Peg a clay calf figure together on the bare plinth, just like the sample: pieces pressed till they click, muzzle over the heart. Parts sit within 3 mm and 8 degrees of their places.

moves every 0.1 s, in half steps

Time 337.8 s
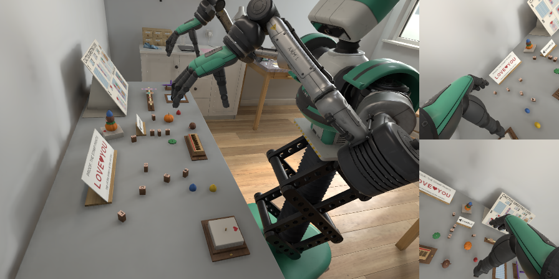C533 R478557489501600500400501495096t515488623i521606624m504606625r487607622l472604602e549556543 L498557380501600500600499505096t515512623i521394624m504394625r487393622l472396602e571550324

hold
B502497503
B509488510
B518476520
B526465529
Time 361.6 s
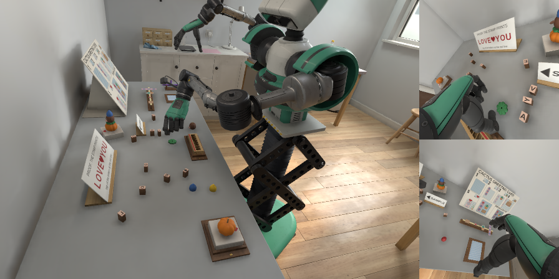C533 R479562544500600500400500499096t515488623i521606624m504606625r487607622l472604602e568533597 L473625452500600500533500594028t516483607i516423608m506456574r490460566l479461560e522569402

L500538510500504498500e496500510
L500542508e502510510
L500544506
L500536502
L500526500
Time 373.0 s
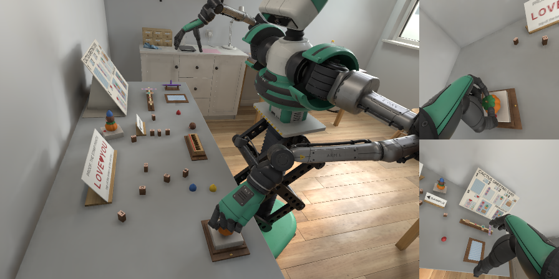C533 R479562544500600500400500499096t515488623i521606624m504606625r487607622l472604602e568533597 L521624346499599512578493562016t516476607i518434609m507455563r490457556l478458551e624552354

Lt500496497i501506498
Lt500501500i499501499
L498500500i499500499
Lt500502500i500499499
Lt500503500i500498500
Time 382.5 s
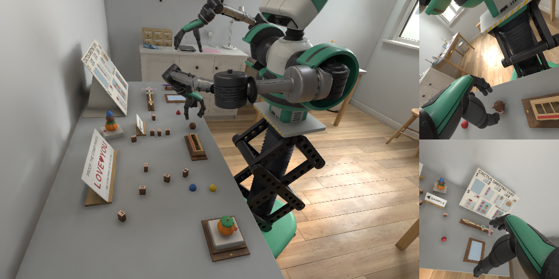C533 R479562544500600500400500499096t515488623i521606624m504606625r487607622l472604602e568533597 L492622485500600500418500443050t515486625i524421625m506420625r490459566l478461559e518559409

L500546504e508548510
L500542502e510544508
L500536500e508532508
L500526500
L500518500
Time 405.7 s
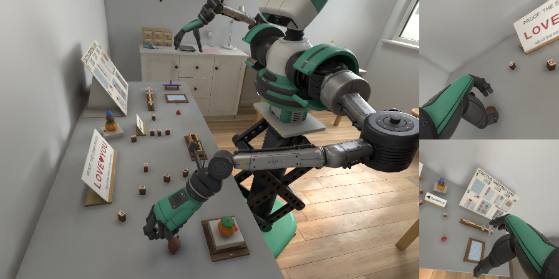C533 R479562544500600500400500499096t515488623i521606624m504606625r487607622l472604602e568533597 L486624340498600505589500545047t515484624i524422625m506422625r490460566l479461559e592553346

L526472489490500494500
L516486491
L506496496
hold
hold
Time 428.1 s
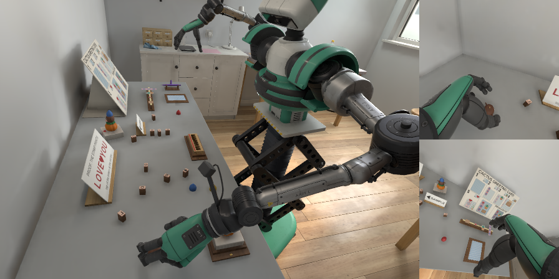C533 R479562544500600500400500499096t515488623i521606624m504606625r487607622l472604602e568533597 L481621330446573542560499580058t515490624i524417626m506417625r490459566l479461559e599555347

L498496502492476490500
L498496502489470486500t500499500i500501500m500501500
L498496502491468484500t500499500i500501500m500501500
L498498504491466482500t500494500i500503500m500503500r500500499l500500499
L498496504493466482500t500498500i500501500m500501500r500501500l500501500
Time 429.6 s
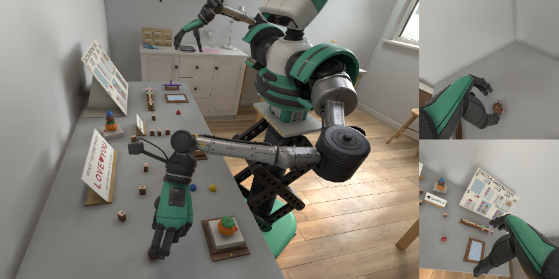C533 R479562544500600500400500499096t515488623i521606624m504606625r487607622l472604602e568533597 L480620330474596496480499598050t515486624i524421626m506420625r490460566l479461560e573566350

L496498502505466480500
L496498500505466480500
L498500500507468480500
L496500500509468482500
L498500500509470484500
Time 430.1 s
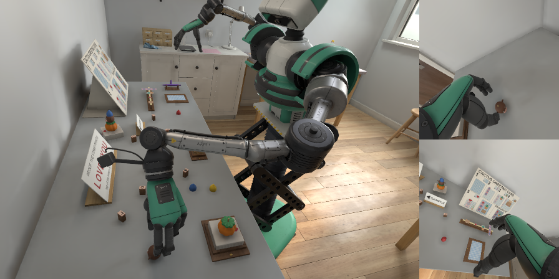C533 R479562544500600500400500499096t515488623i521606624m504606625r487607622l472604602e568533597 L480620330492600496452499588050t515486624i524421626m506420625r490460566l479461560e558567356

L498500500507474488500
L500500500506482490500
L498498500504488494500
hold
hold
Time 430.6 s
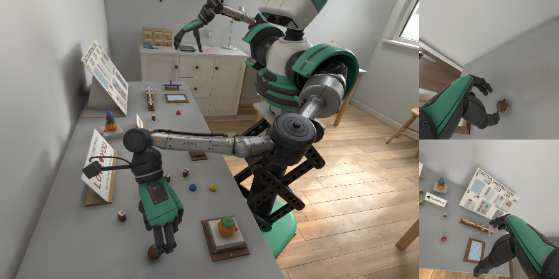C533 R479562544500600500400500499096t515488623i521606624m504606625r487607622l472604602e568533597 L480620330500600500440499580050t515486624i524421626m506420625r490460566l479461560e550566361

L500500500500500500500
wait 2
L496520498500492500500
L494542498500484498500
L494554500500486498500
L496550500
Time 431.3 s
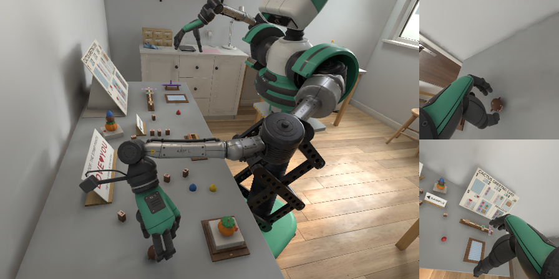C533 R478562544500600500400500499096t515488623i521606624m504606625r487607622l472604602e568533597 L479628330501600501434500575050t515486624i524421626m506420625r490460566l479461560e545569365

L498540498498498500500
L500528500
L502514500
hold
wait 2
L498500502
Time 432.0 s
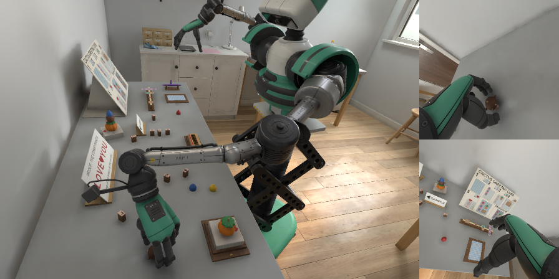C533 R479562544500600500400500499096t515488623i521606624m504606625r487607622l472604602e568533597 L479633330501600500433501574050t515486624i524421626m506420625r490460566l479461560e544571367

L496502502t500497500i500503500m500503500
Lt500495500i500505500m500505500
Lt500495500i500505500m500505500
Lt500496500i500506500m500505500
Lt500496500i500506500m500505500
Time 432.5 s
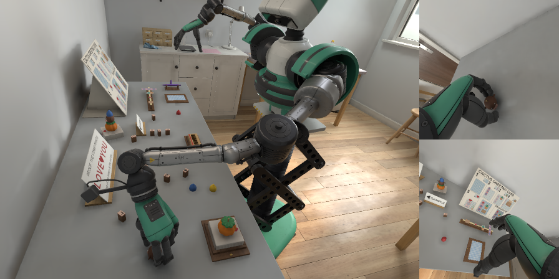C533 R479562544500600500400500499096t515488623i521606624m504606625r487607622l472604602e568533597 L478633330501600500433501574039t515481624i524426626m506426625r490460566l479461560e544571368

Lt500496500i500506500m500505500
Lt500496500i500506500m500505500
Lt500496500i500506500m500505500
Lt500496500i500506500m500505500
Lt499500500i500506500m500502500
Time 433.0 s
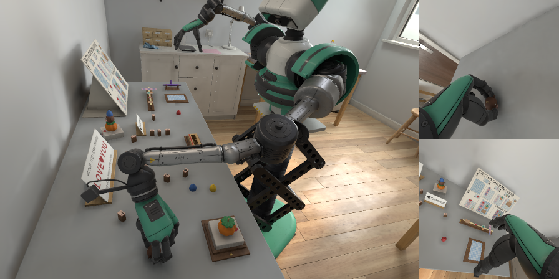C533 R479562544500600500400500499096t515488623i521606624m504606625r487607622l472604602e568533597 L479633330501600500433501574027t515476625i524435626m506433626r490460566l479461560e544571368

Lt500496499i500502499m500502499r500500499l500500499
Lt501490498i499503498m500503498r500500497l500500497
L500498502t502485497i499504498m500505498l501500497
L500492502i499505498r500500497
L502482500i499507498m500506498r500500497l501499497
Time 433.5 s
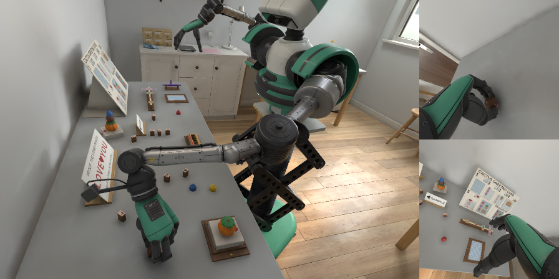C533 R479562544500600500400500499096t515488623i521606624m504606625r487607622l472604602e568533597 L479633331501600500433501574025t516475624i524436625m506434625r490460563l479461557e544571367

L502468498t501487497r500500497e505482488
L502456500r500500497l500500498
L500448500r500500497l500500498
L500450502502500500500
L500456500r500499497l500499498
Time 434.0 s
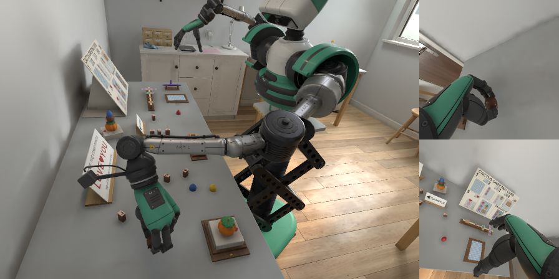C533 R479562544500600500400500499096t515488623i521606624m504606625r487607622l472604602e568533597 L479623331500600500433500574025t516475624i524436625m506434625r491460559l479460553e545567365

L502466500
L502480500
L500492500r499499499l500499499
hold
hold
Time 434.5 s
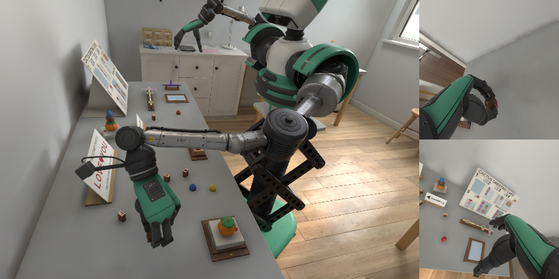C533 R479562544500600500400500499096t515488623i521606624m504606625r487607622l472604602e568533597 L479618330500600500433500574025t516475624i524436625m506434625r490459557l478459552e545565364

Lr500498499
L504498502500504500500
L508494504500514500500
L516490503500524500500
L520486505498532500500
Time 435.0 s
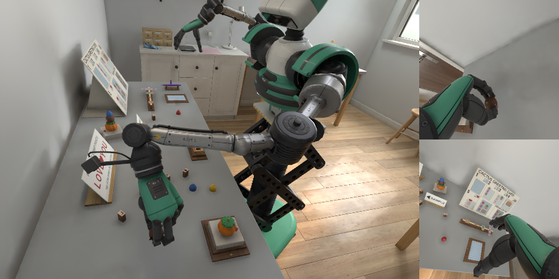C533 R479562544500600500400500499096t515488623i521606624m504606625r487607622l472604602e568533597 L481617331500600500442500581025t516475624i524436625m506434625r490457556l478458551e549565361

L524486507500538500500
L524486509500540500500
L524484509500542500500
L524484509500542500500e557484470
L524484509500540500500e559480471
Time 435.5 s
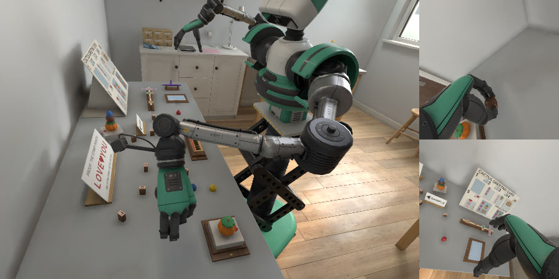C533 R479562544500600500400500499096t515488623i521606624m504606625r487607622l472604602e568533597 L486614333500600500474500597025t516475624i524436625m506434625r490457556l478458551e564564353

L524486509500540500500e557480476
L524484509500540500500
L524484509500540500500
L524486509500540500500
L524486509500542500500
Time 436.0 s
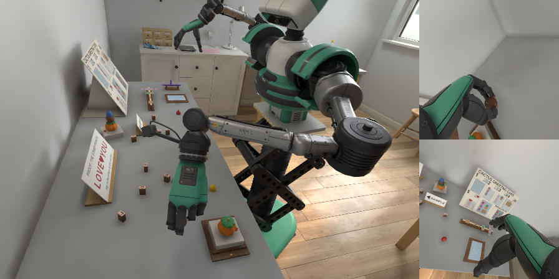C533 R479562544500600500400500499096t515488623i521606624m504606625r487607622l472604602e568533597 L492610336500600499509501600025t516475624i524436625m506434625r490457556l478458551e578559348

L524486509500542500500
L526486509500540500500
L526488509500540500500
L526488509500540500500
L524488509500542500500
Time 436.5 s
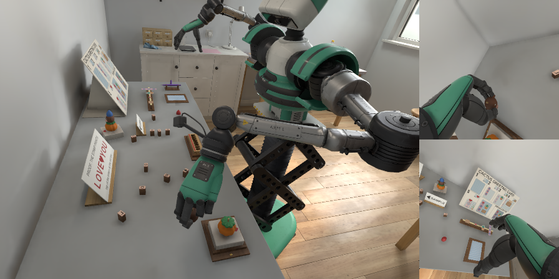C533 R479562544500600500400500499096t515488623i521606624m504606625r487607622l472604602e568533597 L499607338500600499543501590025t516475624i524436625m506434625r490457556l478458551e593553346

L526488509500540500500
L526490509500540500500
L526490509502540500500
L526492509502542500500
L526492509500542500500
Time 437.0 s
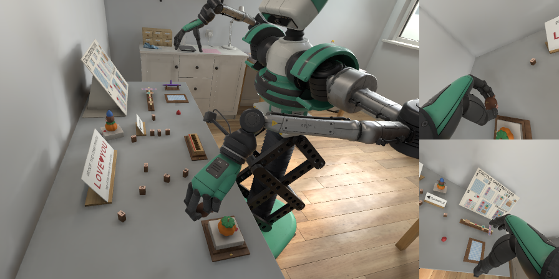C533 R479562544500600500400500499096t515488623i521606624m504606625r487607622l472604602e568533597 L504605340500600500569500572025t516475624i524436625m506434625r490457556l478458551e607546348

L528496511500540500500
L528496511500540500500
L528498509500540500500
L526498509500540500500e541482516
L526502509500540500500e533490515
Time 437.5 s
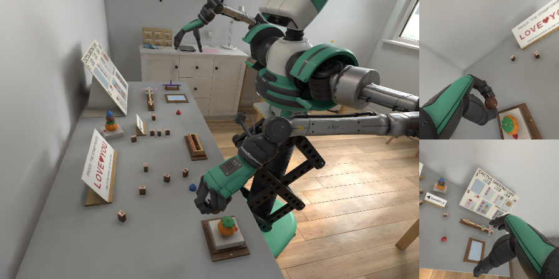C533 R479562544500600500400500499096t515488623i521606624m504606625r487607622l472604602e568533597 L512604343500600499592500540025t516475624i524436625m506434625r490457556l478458551e618539352

L526504509502540500500
L526504509500542500500
L526510509500542500500
L524510509500542500500
L524512507500540500500
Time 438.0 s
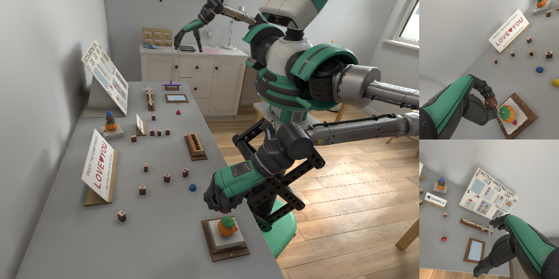C533 R479562544500600500400500499096t515488623i521606624m504606625r487607622l472604602e568533597 L518606345500600499600500506025t516475624i524436625m506434625r490457556l478458551e624537355

L522512507500538500500
L518512505500532500500
L512510505500526500500
L508508504500520500500
L506506502
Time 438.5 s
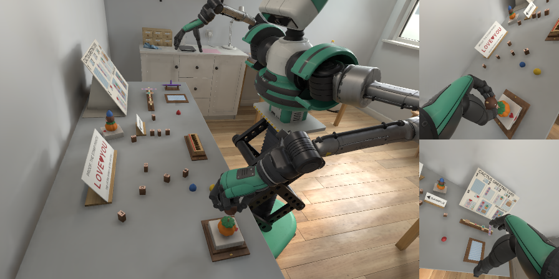C533 R479562544500600500400500499096t515488623i521606624m504606625r487607622l472604602e568533597 L522609347499600500598500482025t516475624i524436625m506434625r490457556l478458551e625537355

L504502500500506500500
hold
Lt501486496i499506499
hold
hold
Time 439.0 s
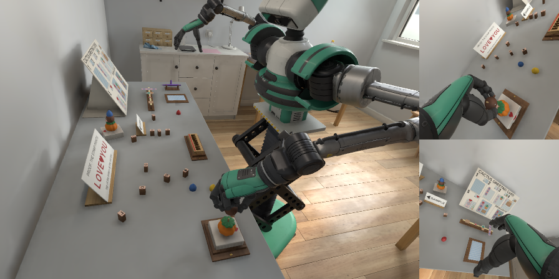C533 R479562544500600500400500499096t515488623i521606624m504606625r487607622l472604602e568533597 L522609346499600500598501481024t516474624i524436626m506434625r490457556l478458551e625538355

hold
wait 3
L512502489
L523504479
L531512469
L531522471
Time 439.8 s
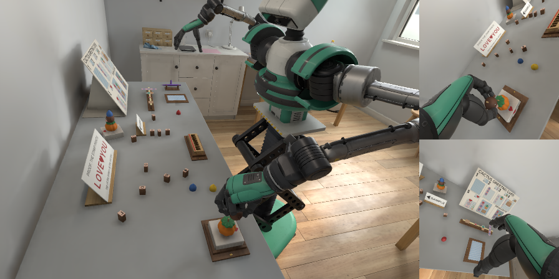C533 R479562544500600500400500499096t515488623i521606624m504606625r487607622l472604602e568533597 L526610343499600499598501481024t516474624i524436626m506434625r490457556l478458551e627537357

L525530477
L513530487
L504524496
L502518498
L502510498
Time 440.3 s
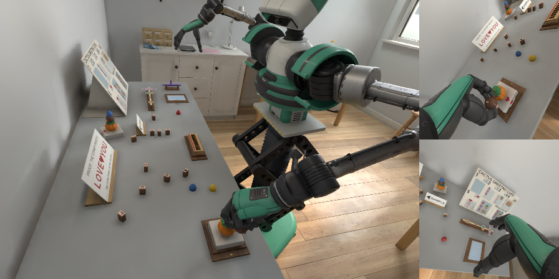C533 R479562544500600500400500499096t515488623i521606624m504606625r487607622l472604602e568533597 L530617340499600500598500481024t516474624i524436626m506434625r490457556l478458551e627538357

hold
hold
hold
L500500502
L500502502
L500504502
